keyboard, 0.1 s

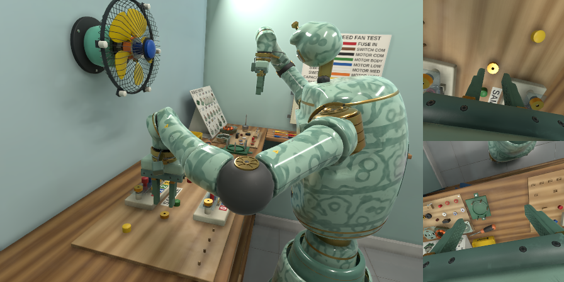R 213 104 1106, 0 100 0, -26 0 -96, 110. L -106 364 607, -1 100 1, -97 -1 23, 33. Base. Camera 426, 2 30 96, 100 -6 0

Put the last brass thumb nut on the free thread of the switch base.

L> d1 f7 s1
